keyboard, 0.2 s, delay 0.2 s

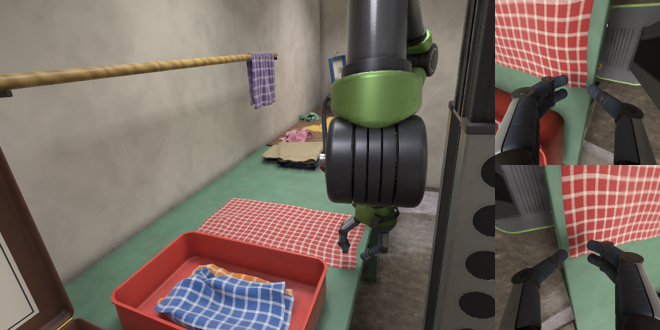R 322 473 835, -32 93 17, -83 -37 42, 28, tips 0 -23 145, 12 22 146, -12 22 147. L 225 474 642, -33 93 17, 83 37 -42, 28, tips 0 23 145, 12 -22 147, -12 -22 146. Base. Camera 521, -3 33 94, 100 10 0

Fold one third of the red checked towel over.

R> a3 r2 w3 k2 l4 x1 L> a5 r2 w1 k2 l4 x1
